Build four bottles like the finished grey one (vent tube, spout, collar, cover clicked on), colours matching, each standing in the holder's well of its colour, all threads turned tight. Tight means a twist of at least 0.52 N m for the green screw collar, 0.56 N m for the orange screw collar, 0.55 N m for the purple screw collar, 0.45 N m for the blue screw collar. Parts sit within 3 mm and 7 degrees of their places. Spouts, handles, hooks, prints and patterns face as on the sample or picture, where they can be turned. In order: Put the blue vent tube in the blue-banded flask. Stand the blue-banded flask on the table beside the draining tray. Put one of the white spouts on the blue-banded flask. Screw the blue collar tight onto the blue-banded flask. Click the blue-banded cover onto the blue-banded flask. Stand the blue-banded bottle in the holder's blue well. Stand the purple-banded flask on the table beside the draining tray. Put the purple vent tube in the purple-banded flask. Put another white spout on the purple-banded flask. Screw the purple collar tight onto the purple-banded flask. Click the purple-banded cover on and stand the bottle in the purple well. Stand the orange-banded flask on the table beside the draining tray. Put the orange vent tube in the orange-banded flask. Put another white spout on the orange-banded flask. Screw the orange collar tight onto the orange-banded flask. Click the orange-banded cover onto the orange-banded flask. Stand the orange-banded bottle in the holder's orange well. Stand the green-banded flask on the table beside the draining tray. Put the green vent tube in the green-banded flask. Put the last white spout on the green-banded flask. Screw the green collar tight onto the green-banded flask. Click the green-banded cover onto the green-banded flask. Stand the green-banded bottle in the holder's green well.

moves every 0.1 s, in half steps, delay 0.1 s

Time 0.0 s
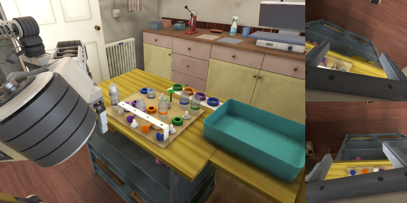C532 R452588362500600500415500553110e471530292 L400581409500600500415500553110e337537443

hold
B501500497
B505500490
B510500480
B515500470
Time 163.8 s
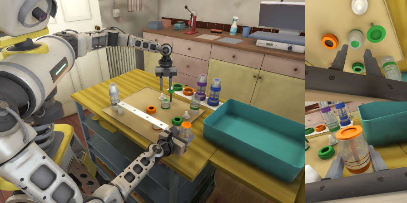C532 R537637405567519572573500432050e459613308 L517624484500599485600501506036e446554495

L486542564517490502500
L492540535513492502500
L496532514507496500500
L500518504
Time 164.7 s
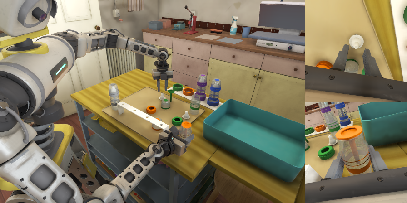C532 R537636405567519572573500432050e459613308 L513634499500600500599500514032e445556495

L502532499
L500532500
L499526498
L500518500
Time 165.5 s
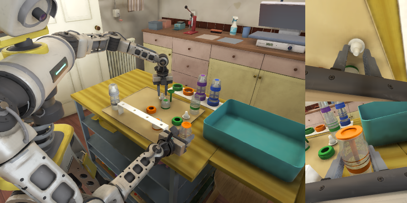C532 R537636405567519572573500432050e459613308 L513642499500600500599500514032e447559493

hold
L500500500
hold
hold
L500500500498500501496
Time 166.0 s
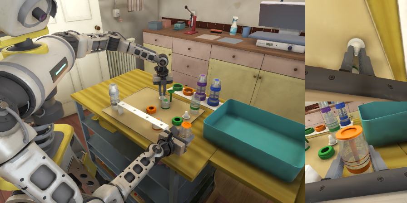C532 R537637405567519572573500432050e459613308 L513642498501600500599499514013e447559494

L500500500498500501505
hold
hold
L500486500
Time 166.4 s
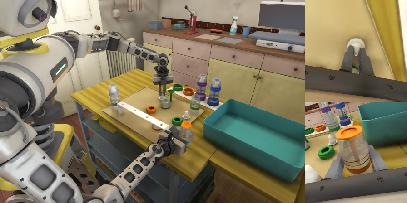C532 R537637405567519572573500432050e459613308 L513642498500600500599500514013e447559493

L500468500
L501440502
L501420497
L503408485
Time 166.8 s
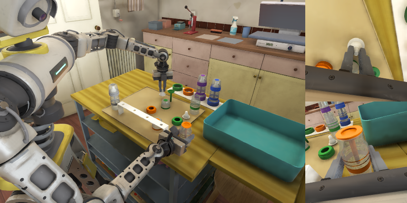C532 R537637406567519572573500432050e459613308 L514633498500600500599500514013e445557495

L507410468501500502500
L513432439e511476498
L521458412
L523480396
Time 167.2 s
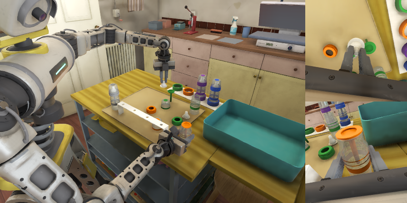C532 R537636406567519572573500432050e459613308 L515616489500600500599500514013e444551496

L523490392
L522494390
L522494390
L523494392
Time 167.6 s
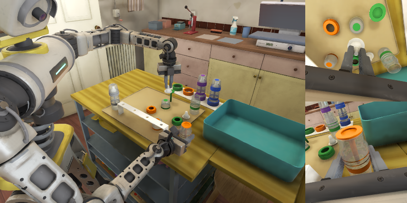C532 R537636406567519572573500432050e459613308 L520613466500600500599500514013e452551492

L523494392
L523494392e560498456
L523492392e560496452
L523492392e560500444
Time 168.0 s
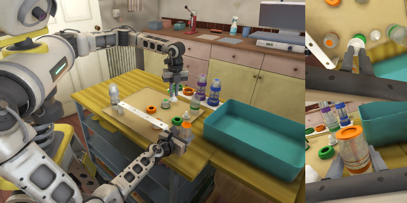C532 R537636406567519572573500432050e459613308 L525612442500600500599500514013e464552484

L523494392e557498442
L522494390e558502432
L523494392e555500427
L522498402
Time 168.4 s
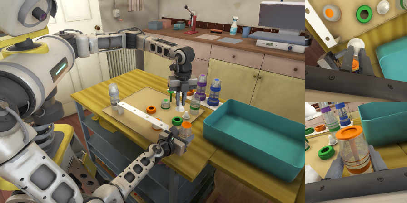C532 R537636406567519572573500432050e459613308 L530610419499600500599501514013e477551471

L519504417
L514512444
L507518468
L502514487
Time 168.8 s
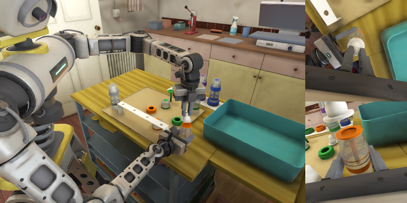C532 R537636406567519572573500432050e459613308 L534612403500600500599500514013e485552457

hold
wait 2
L501508502499500498500
L503516501
L503518501
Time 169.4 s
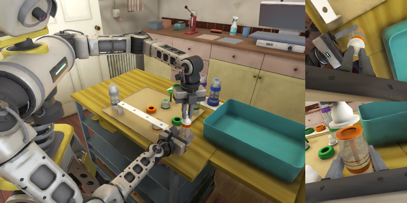C532 R537636406567519572573500432050e459613308 L534613402500600500599500514013e486553456

L503514501500500500515
hold
hold
hold
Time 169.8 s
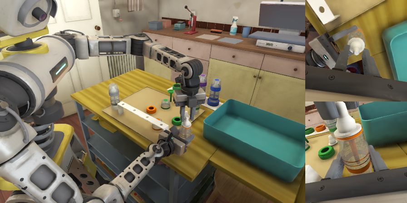C532 R537636406567519572573500432050e459613308 L534616402500600499599500514028e486555456

hold
hold
L500484500
L498468504500500500503
L488474523
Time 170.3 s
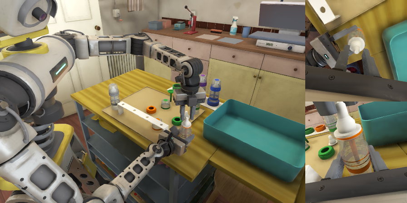C532 R537637406567519572573500432050e459613308 L534615402500600499599500514028e486554456

L474494547500500500506
L461518569
L453534583498500501507
L449540587
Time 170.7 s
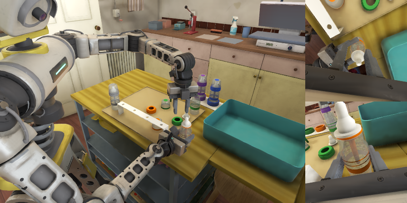C532 R537636406567519572573500432050e459613308 L528614414501600499599499514044e481553466

L447540588501500502507
L447542588
L447542588501500502508
L449542587
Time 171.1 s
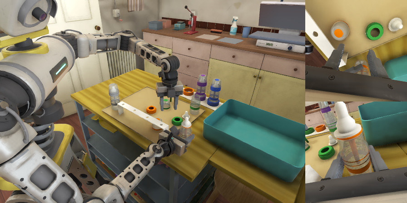C532 R537637406567519572573500432050e459613308 L516623433500600499599500514059e467556481

L449542587500500500506
L450540589
L449540587500500500504
L454536580
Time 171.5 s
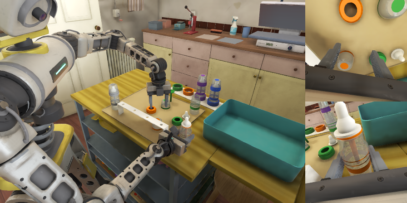C532 R537637406567519572573500432050e459613308 L507631449500600499599500514065e451557492

L460532567
L471524549
L481516532
L493506516
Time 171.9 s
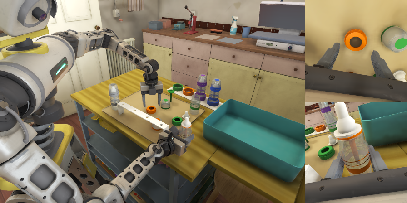C532 R537637406567519572573500432050e459613308 L498638464500600499599500514069e439556497

L499502505
hold
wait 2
L500512500
L500524500503500501500e510504497
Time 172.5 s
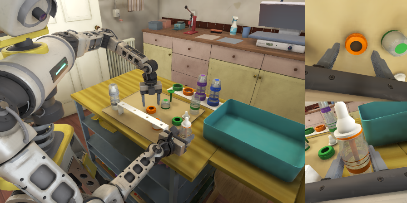C532 R537636406567519572573500432050e459613308 L497639466500600499599500514069e438556497

L500534500e516502495
L503536501e511508496
L502530499e507512496
L500520500e505506497
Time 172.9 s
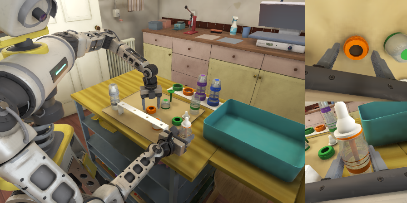C532 R537637406567519572573500432050e459613308 L497644466500600501599500514069e440557496

L500510500
hold
hold
L500500500500500500476
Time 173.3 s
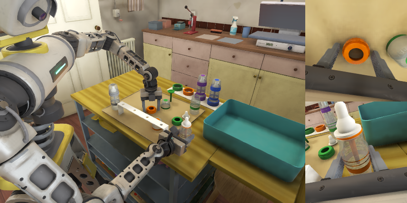C532 R537637406567519572573500432050e459613308 L497648466500600501599500514069e441558496

hold
hold
hold
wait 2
L500486500
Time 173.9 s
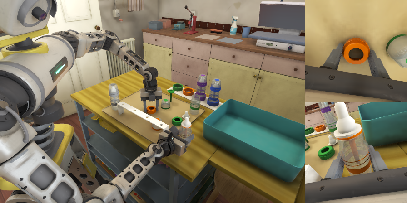C532 R537637406567519572573500432050e459613308 L497648466500600501599500514054e441558496

L502472499
L509458488
L518452471
L530448448
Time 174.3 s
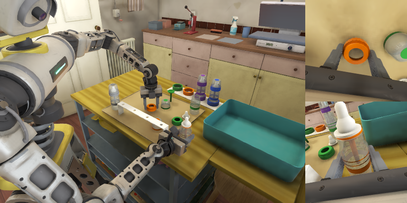C532 R537637406567519572573500432050e459613308 L497642465500600501599500514054e440557496

L541446430
L545448421
L547450417
L547452417e570494462
